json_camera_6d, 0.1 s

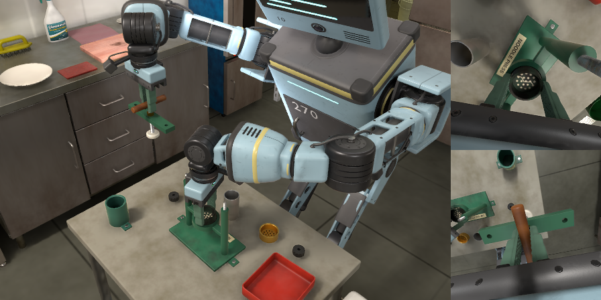R -198 -115 1091, -1 80 61, -68 -45 58, 16. L -49 157 1051, -1 81 59, -45 53 -72, 50. Base. Camera 857, 0 -80 -60
{"right": {"position": [-0.198, -0.115, 1.091], "rotation": [-0.729, 0.410, -0.548, -0.685, -0.446, 0.576], "gripper": 0.016}, "left": {"position": [-0.049, 0.157, 1.051], "rotation": [0.894, 0.270, -0.358, -0.449, 0.528, -0.721], "gripper": 0.050}, "base": [0.000, 0.000, 0.000]}

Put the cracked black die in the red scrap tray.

{"right": {"position": [-0.198, -0.116, 1.091], "rotation": [-0.729, 0.410, -0.548, -0.685, -0.446, 0.576], "gripper": 0.001}, "left": {"position": [-0.038, 0.135, 1.042], "rotation": [0.894, 0.271, -0.358, -0.449, 0.527, -0.722], "gripper": 0.041}, "base": [0.000, 0.000, 0.000]}
